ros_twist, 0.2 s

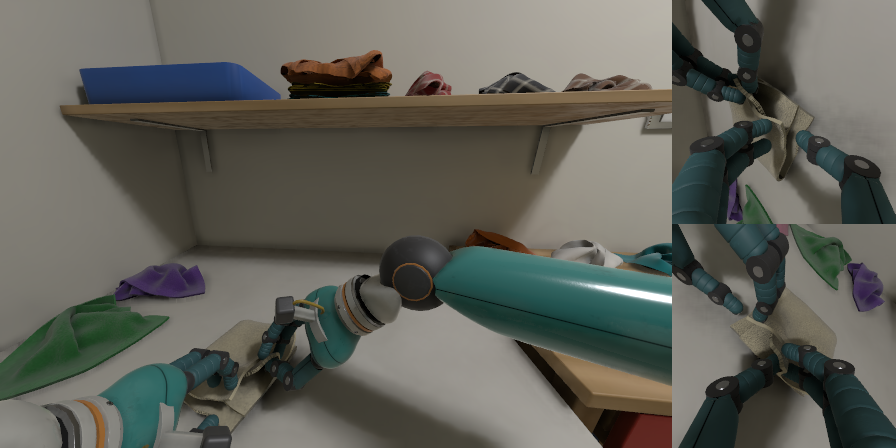R 442 104 815, 16 72 -68, 84 26 48, 0, tips 0 -9 146, 12 6 148, -12 5 147. L 384 159 805, 69 -5 -72, -71 6 -70, 24, tips 0 21 146, 12 -20 147, -12 -20 147. Base. Head 3 17. Camera 201 5 1085, 95 5 -30, 5 -100 0

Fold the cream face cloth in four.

right_twist: {linear: {x: 0.000, y: 0.000, z: 0.000}, angular: {x: 0.00, y: 0.00, z: 0.00}}
right_gripper: {position: 0.000}
right_thumb: {thumb_x: 0.000, thumb_y: 0.000, thumb_z: 0.000}
right_index: {index_x: 0.000, index_y: 0.000, index_z: 0.000}
right_middle: {middle_x: 0.000, middle_y: 0.000, middle_z: 0.000}
left_twist: {linear: {x: 0.034, y: 0.001, z: 0.000}, angular: {x: 0.00, y: -0.05, z: 0.00}}
left_gripper: {position: 0.024}
left_thumb: {thumb_x: 0.000, thumb_y: 0.000, thumb_z: 0.000}
left_index: {index_x: 0.000, index_y: 0.000, index_z: 0.000}
left_middle: {middle_x: 0.000, middle_y: 0.000, middle_z: 0.000}
cmd_vel: {linear: {x: 0.000, y: 0.000}, angular: {z: 0.00}}
head: {pan: 0.00, tilt: 0.00}
